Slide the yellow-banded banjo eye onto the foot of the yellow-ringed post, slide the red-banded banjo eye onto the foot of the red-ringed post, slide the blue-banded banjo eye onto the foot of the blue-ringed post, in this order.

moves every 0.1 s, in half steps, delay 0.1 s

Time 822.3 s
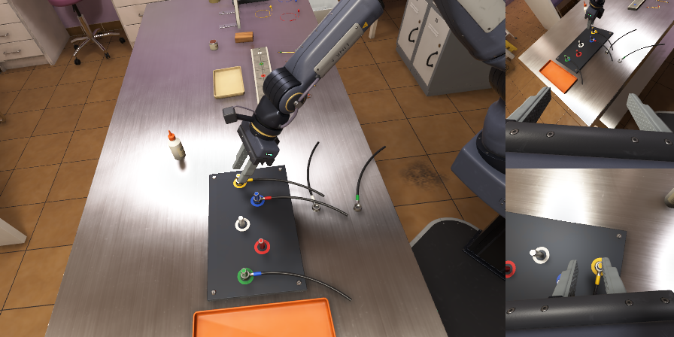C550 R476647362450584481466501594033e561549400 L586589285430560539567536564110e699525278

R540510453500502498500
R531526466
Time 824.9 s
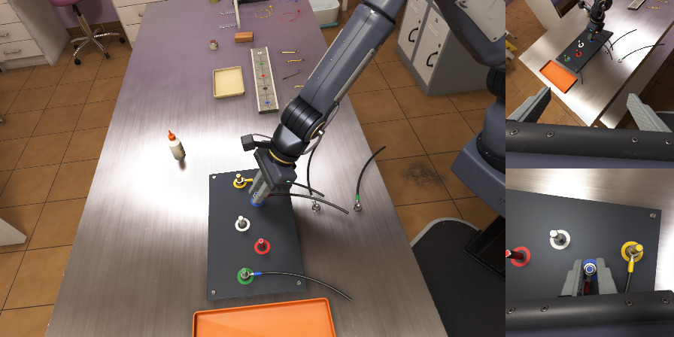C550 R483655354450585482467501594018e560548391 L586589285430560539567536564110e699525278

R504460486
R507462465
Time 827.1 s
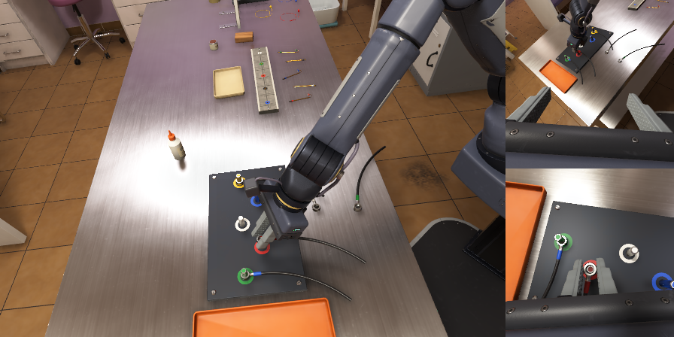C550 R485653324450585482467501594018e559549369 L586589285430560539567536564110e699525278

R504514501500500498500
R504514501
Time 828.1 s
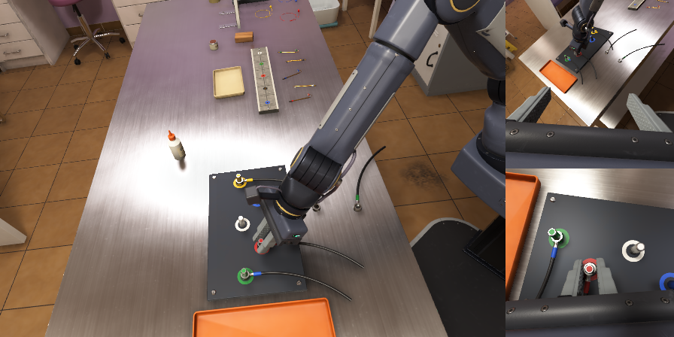C550 R485659324451585482467501594018e557552366 L586589285430560539567536564110e699525278

R504508501
hold
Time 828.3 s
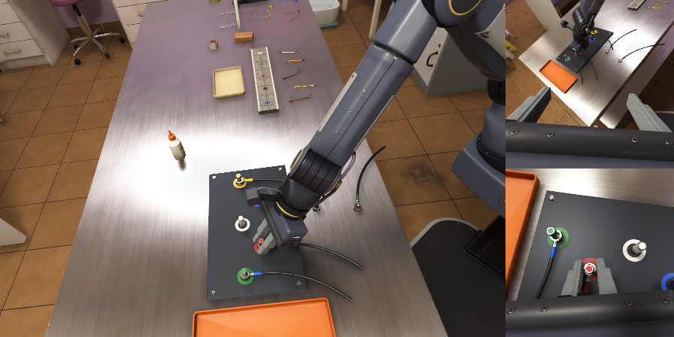C550 R485660324451585482466501594018e557552365 L586589285430560539567536564110e699525278

hold
R502498500500500500500
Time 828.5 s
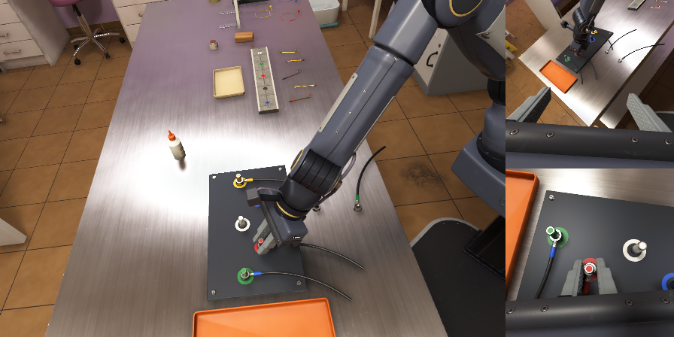C550 R485660324451585482467501594018e557552365 L586589285430560539567536564110e699525278

hold
hold
hold
R502498500500500500515
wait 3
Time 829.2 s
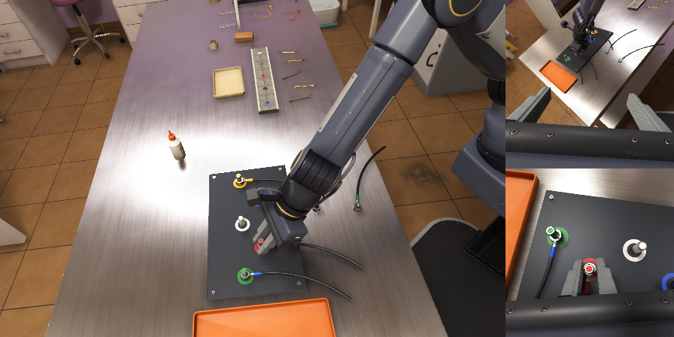C550 R485660324451585482467501594018e557552365 L586589285430560539567536564110e699525278

hold
hold
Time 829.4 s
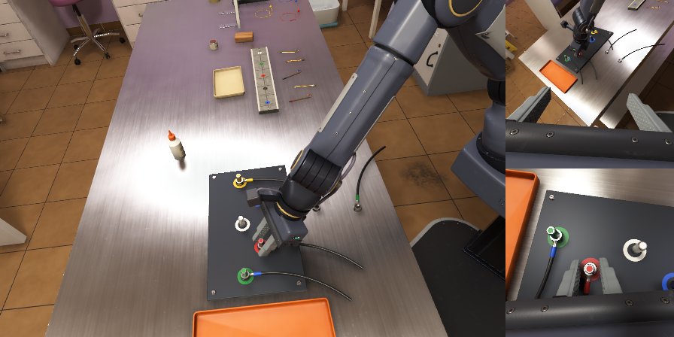C550 R485660324451585482466501594033e557552365 L586589285430560539567536564110e699525278

hold
R502490500
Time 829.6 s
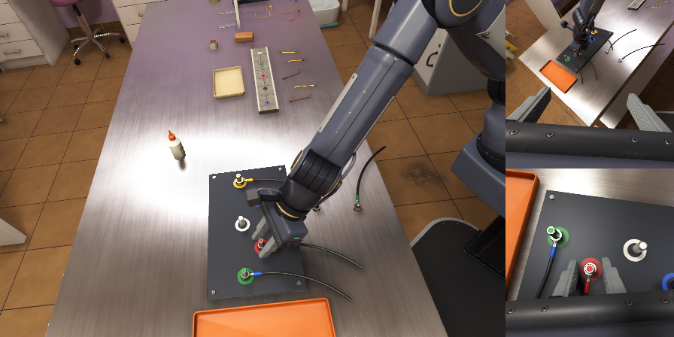C550 R485660324451585482467501594033e557552365 L586589285430560539567536564110e699525278

R502478500
R504462501
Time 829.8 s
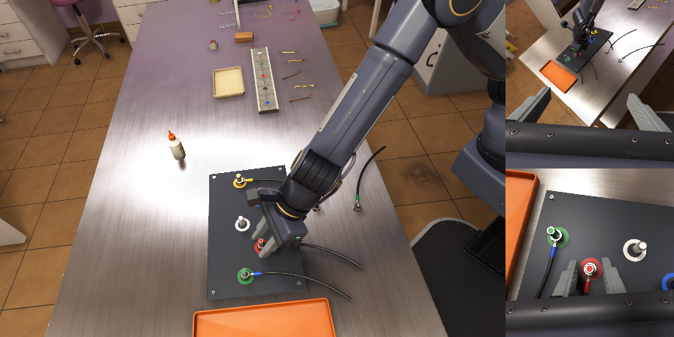C550 R485659324451585482467501594033e558551366 L586589285430560539567536564110e699525278

R502450500
R494448485
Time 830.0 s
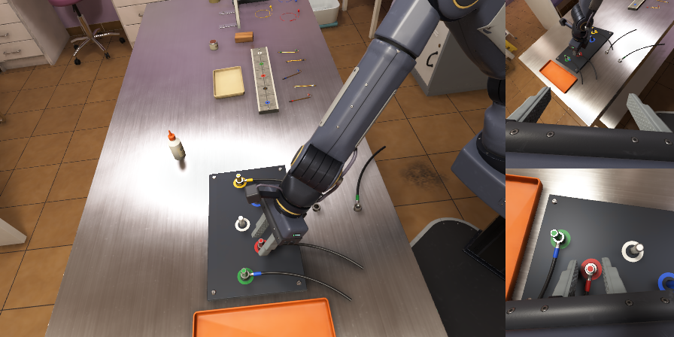C550 R485655324451585482467501594033e559549369 L586589285430560539567536564110e699525278

R482452467500498500500
R474468450500496502500
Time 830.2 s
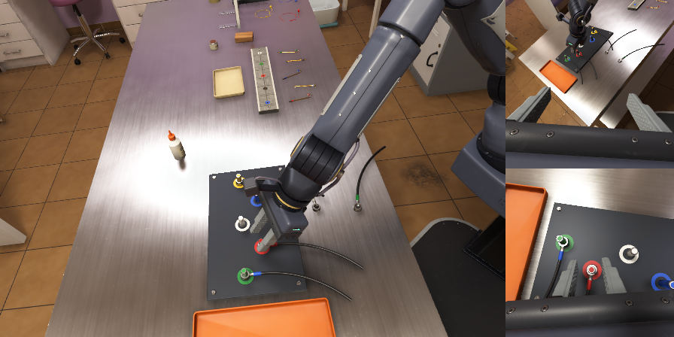C550 R484649321451585482466501594033e559549370 L586589285430560539567536564110e699525278

R469486440499494504500
R473508442
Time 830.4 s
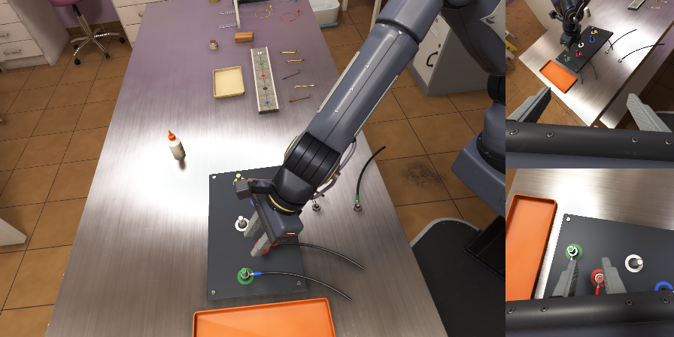C550 R481646316450585481465500594033e557552368 L586589285430560539567536564110e699525278

R477524459500498502500
R487534474500498502500
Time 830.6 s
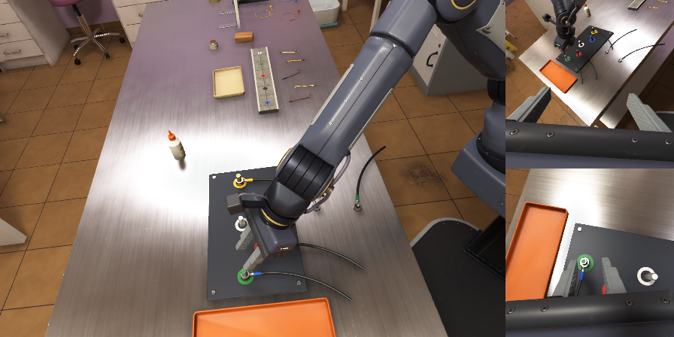C550 R478648310450584480463500593033e554556364 L586589285430560539567536564110e699525278

R497538492
R502536500
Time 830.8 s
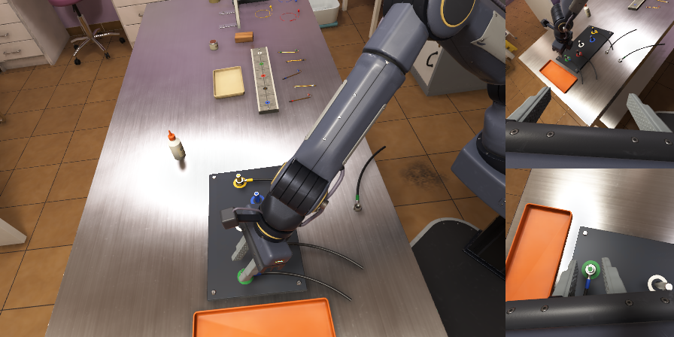C550 R476652308450584480463500593033e553558362 L586589285430560539567536564110e699525278

R502534502
R502526500
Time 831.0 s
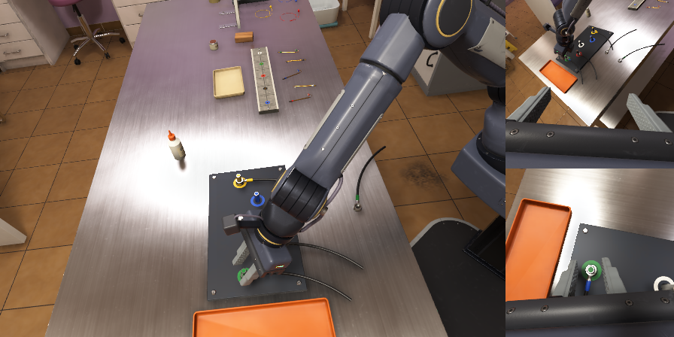C550 R476657308450584480463500593033e552560361 L586589285430560539567536564110e699525278

R502516500
R504508501
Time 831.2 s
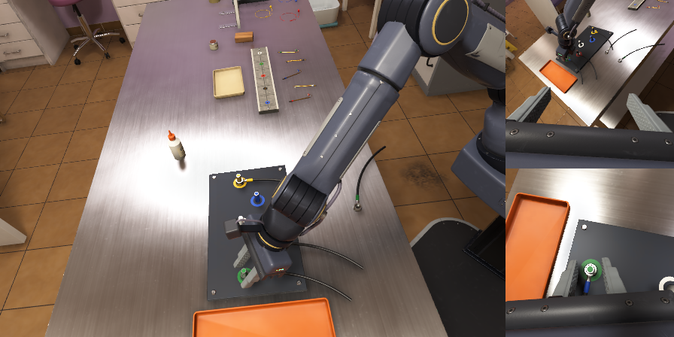C550 R476659308450584480463500593033e552561360 L586589285430560539567536564110e699525278

hold
hold
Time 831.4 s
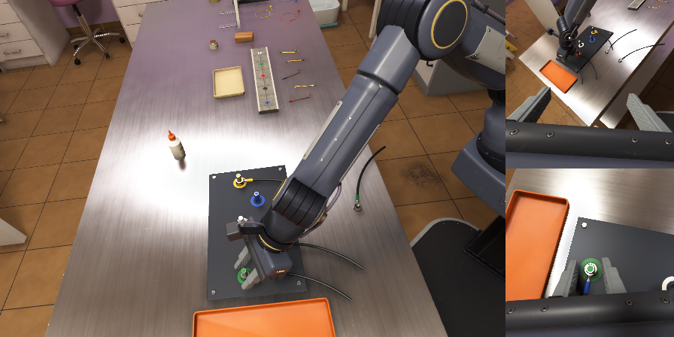C550 R476660308450584480463500593033e552561360 L586589285430560539567536564110e699525278

R500498502500500500466
hold
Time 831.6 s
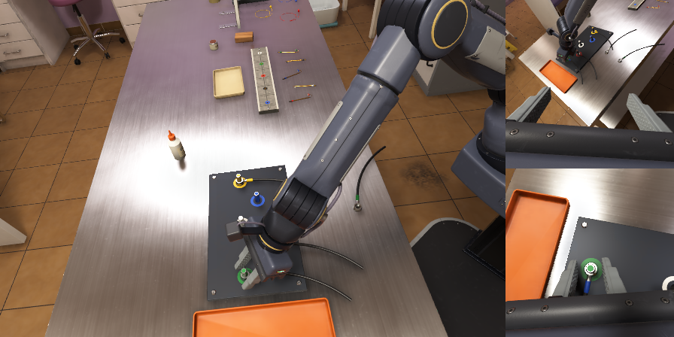C550 R476660308450584480463500593033e552561360 L586589285430560539567536564110e699525278

hold
hold
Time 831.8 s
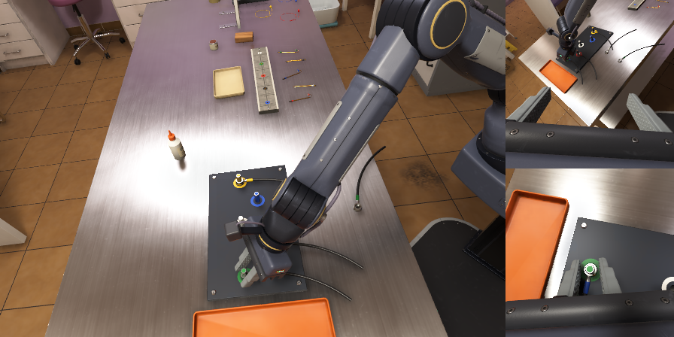C550 R476660308450584480463500593019e552561360 L586589285430560539567536564110e699525278

hold
hold
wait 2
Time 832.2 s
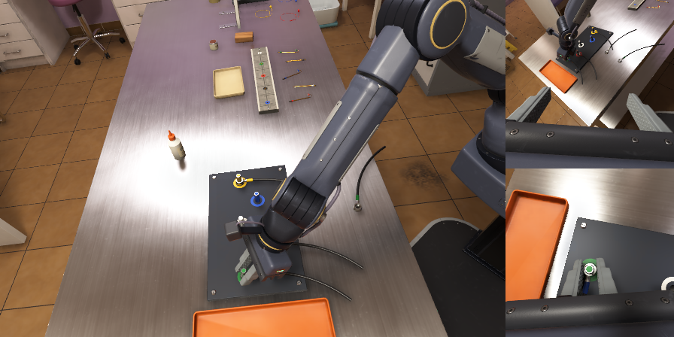C550 R476660308450584480463500593018e552561360 L586589285430560539567536564110e699525278

hold
R502490500
R502482500
R502470500
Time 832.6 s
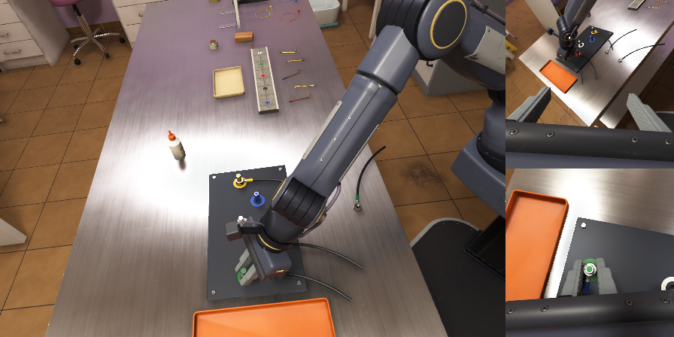C550 R476659308450584480463500593018e552561361 L586589285430560539567536564110e699525278

R502464500
R502460500
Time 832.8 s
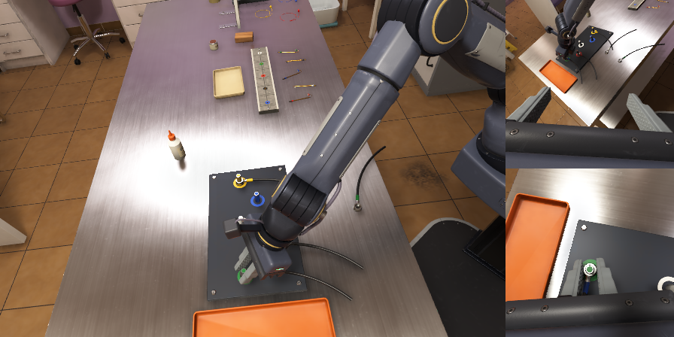C550 R476656308450584480463500593018e553559362 L586589285430560539567536564110e699525278

R502460502
R504464517
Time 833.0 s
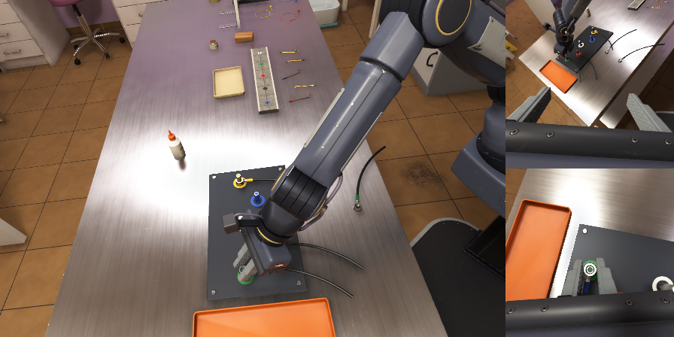C550 R476652308450584480463500593018e554557364 L586589285430560539567536564110e699525278

R507468541e515472528
R510478564
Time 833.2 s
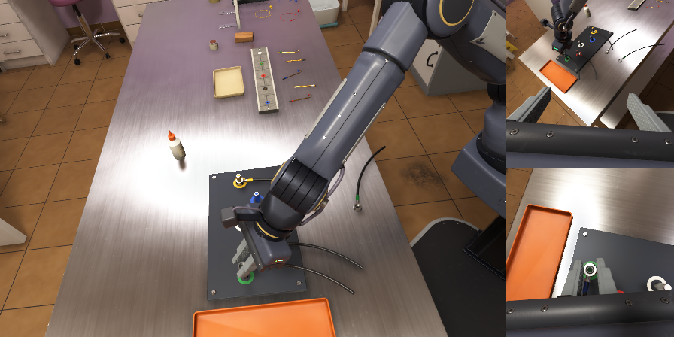C550 R477648310450584480463500593018e555554367 L586589285430560539567536564110e699525278

R512484582
R514492593
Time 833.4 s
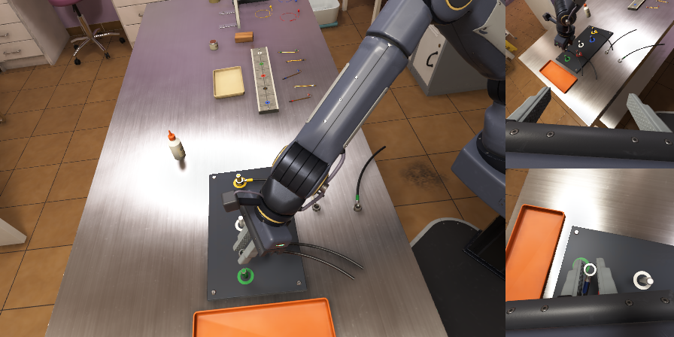C550 R478646318450584480463500593018e557551373 L586589285430560539567536564110e699525278

R514496595
R513500590
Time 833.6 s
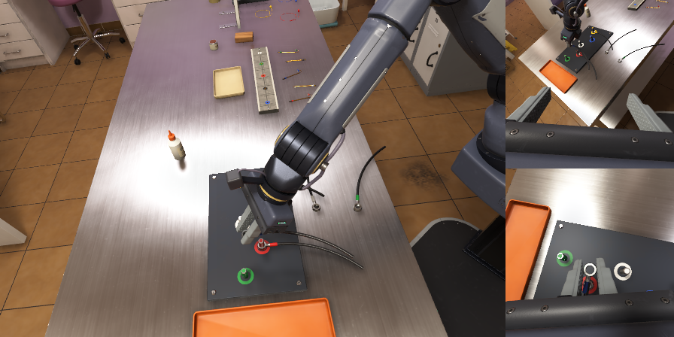C550 R479646328449584480463500593018e559548379 L586589285430560539567536564110e699525278

R512504582
R511508574
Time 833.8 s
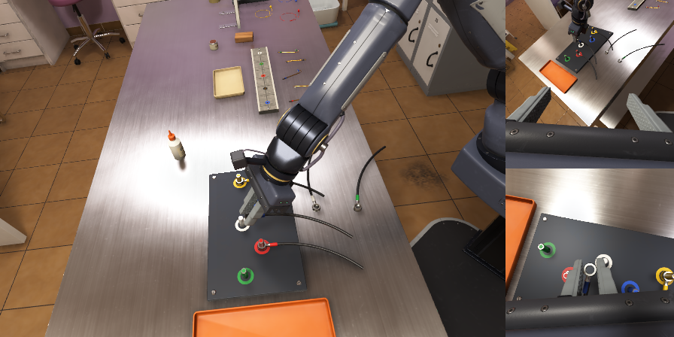C550 R480646338450584480463500593018e561547385 L586589285430560539567536564110e699525278

R510508566
R509510554
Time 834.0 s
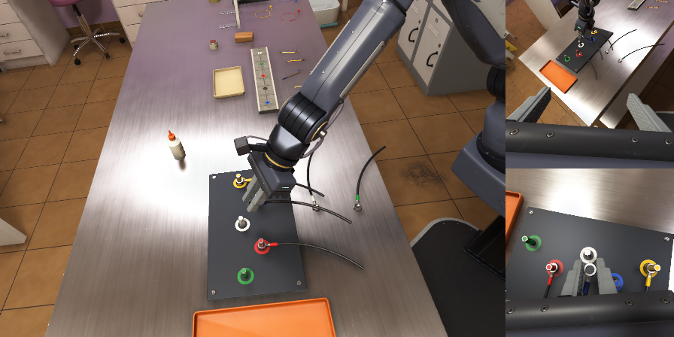C550 R481647345450584480463500593018e562546390 L586589285430560539567536564110e699525278

R507512539
R507514527
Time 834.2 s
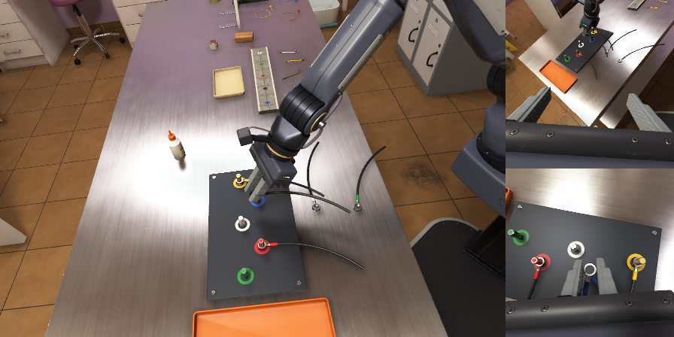C550 R482648351450584480463500593018e562547392 L586589285430560539567536564110e699525278

R504514517
R503508506
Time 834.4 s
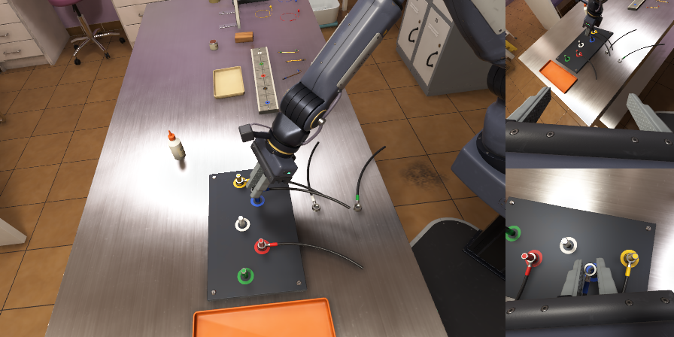C550 R482650353450584480463500593018e562547393 L586589285430560539567536564110e699525278

hold
R502498500
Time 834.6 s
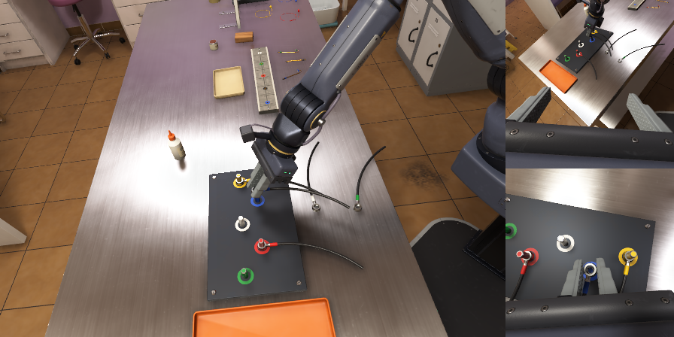C550 R482651354450584480463500593018e561547393 L586589285430560539567536564110e699525278

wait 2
R502500500
R504502501
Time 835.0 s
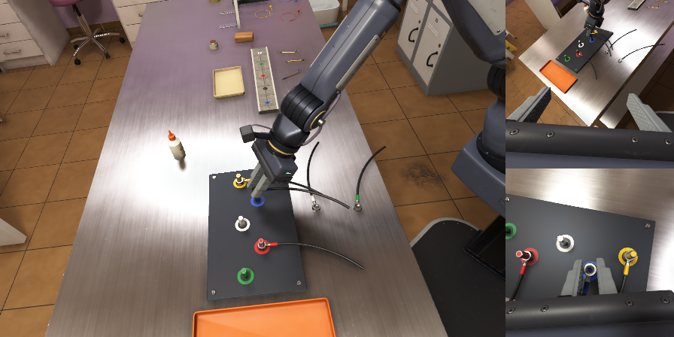C550 R482651354450584480463500593018e561547393 L586589285430560539567536564110e699525278

R504504501
R502504500
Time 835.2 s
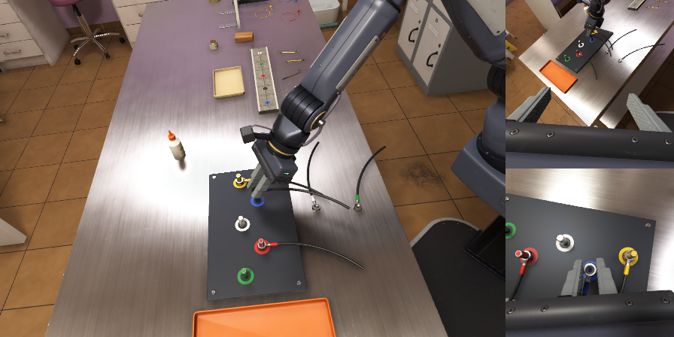C550 R482652354450584480463500593018e561548393 L586589285430560539567536564110e699525278

R502504500
R502504500
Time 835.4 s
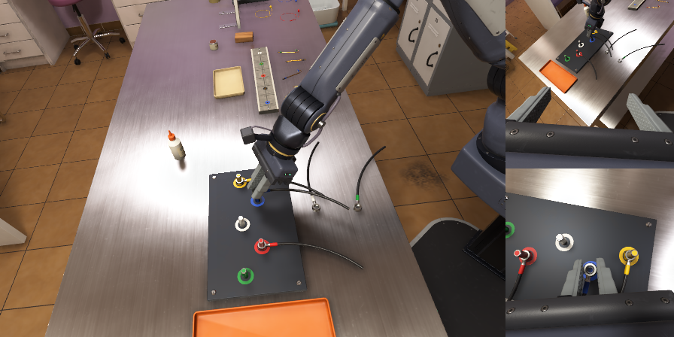C550 R482652354450584480463500593018e561548393 L586589285430560539567536564110e699525278

R502506500
R502508500
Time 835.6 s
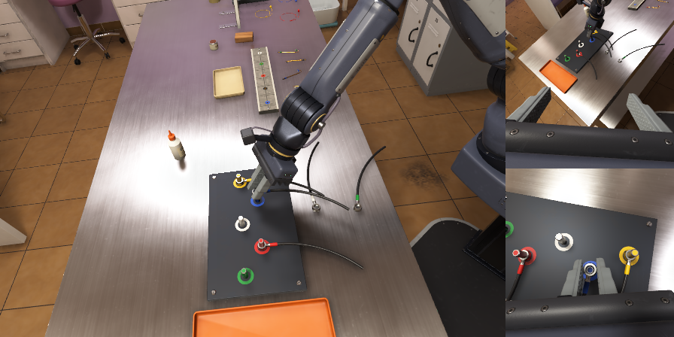C550 R482653354450584480463500593018e560548392 L586589285430560539567536564110e699525278

R502512500
R502516500
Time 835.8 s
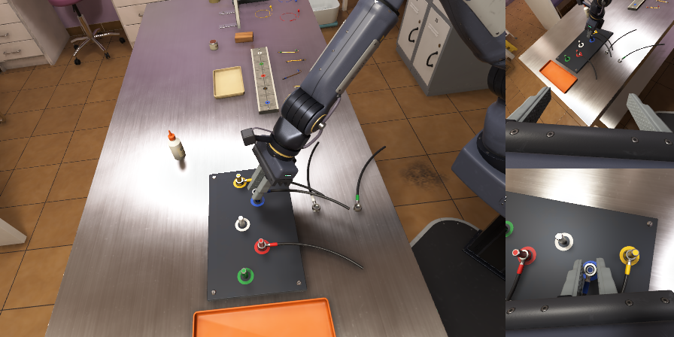C550 R482654354450584480463500593018e560549392 L586589285430560539567536564110e699525278

R502510500
R502508500
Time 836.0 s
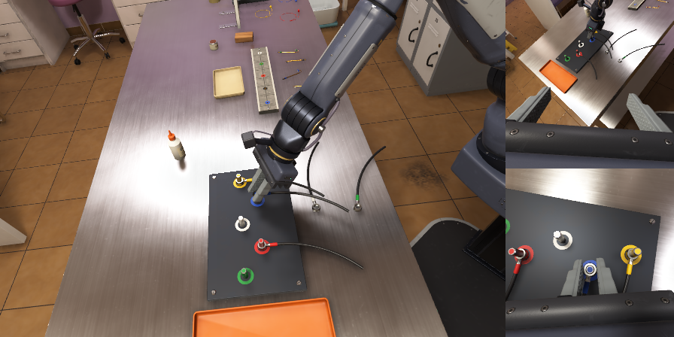C550 R483656354450584480463500593018e559549391 L586589285430560539567536564110e699525278

R502510500
R502510500
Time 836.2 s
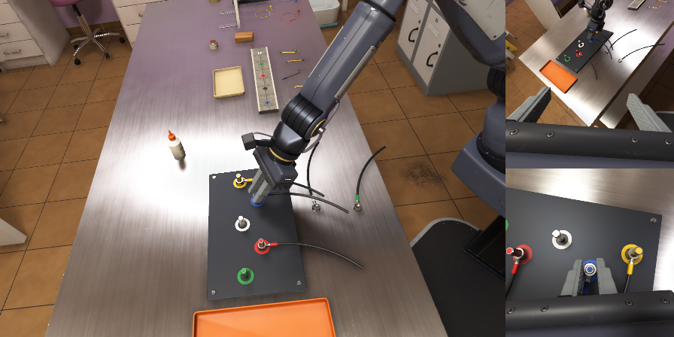C550 R483657354450584480463500593018e559550391 L586589285430560539567536564110e699525278

R502510500
R502508500
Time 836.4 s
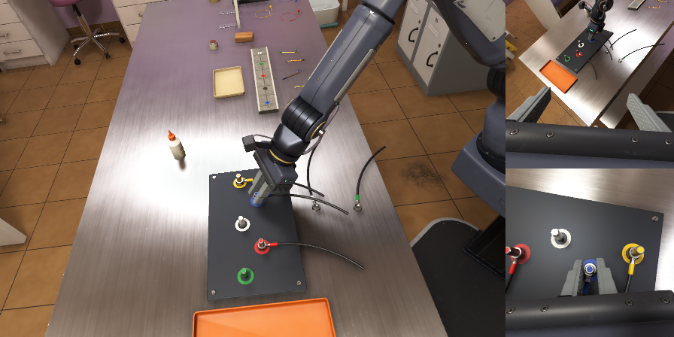C550 R483658354450584480463500593018e558550390 L586589285430560539567536564110e699525278

R502508500
R502508500
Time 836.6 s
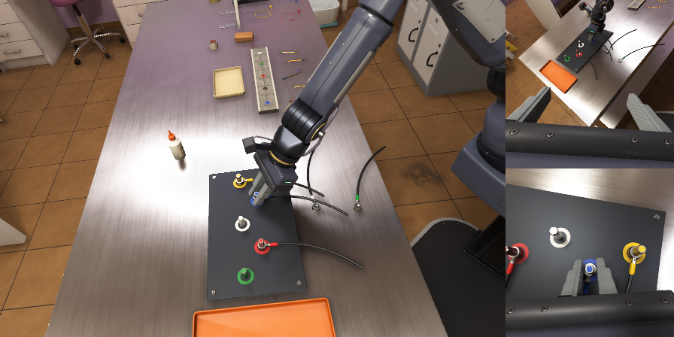C550 R483659354450584480463500593018e557551389 L586589285430560539567536564110e699525278

R502506500
hold
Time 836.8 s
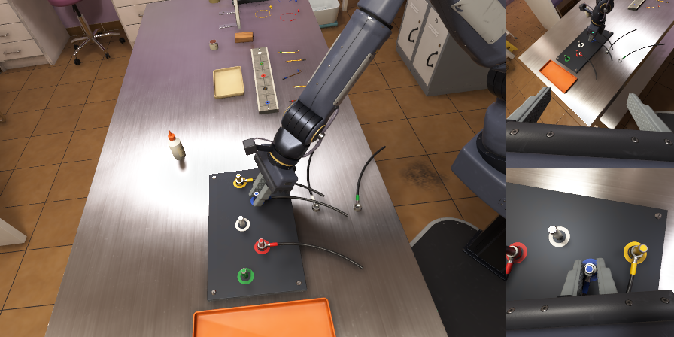C550 R482660354450584480463500593018e557551389 L586589285430560539567536564110e699525278

hold
R502500500500502500515
hold
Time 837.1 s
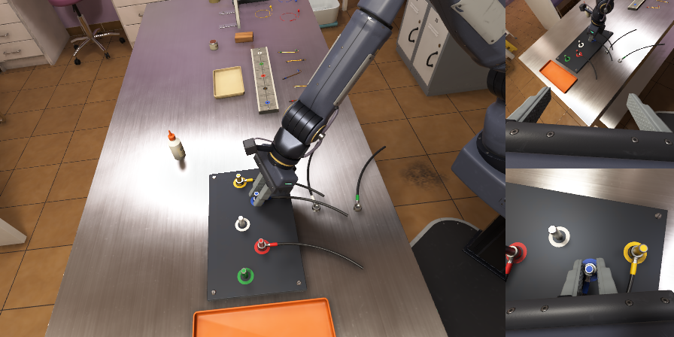C550 R482660354450584480463500593018e557551388 L586589285430560539567536564110e699525278

hold
hold
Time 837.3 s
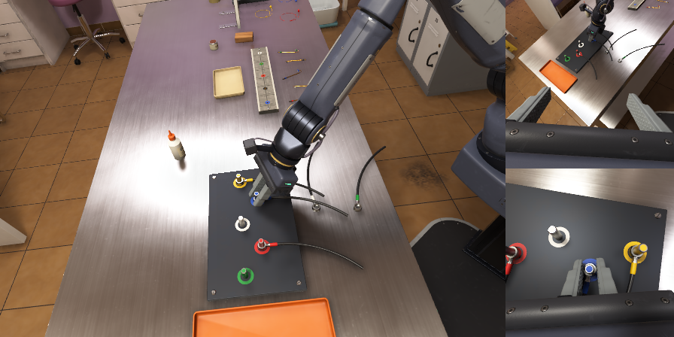C550 R482660354449584480463500593022e557551388 L586589285430560539567536564110e699525278

hold
hold
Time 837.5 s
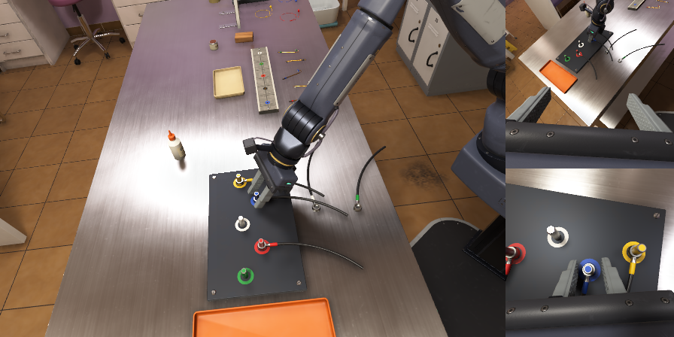C550 R482660354449584480464500593033e557551388 L586589285430560539567536564110e699525278

R502496498
R502484498
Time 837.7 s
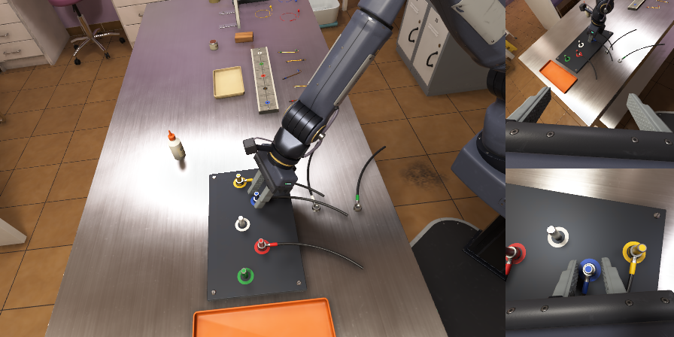C550 R482660354449584480464500593033e557551388 L586589285430560539567536564110e699525278

R502466500
R504452501
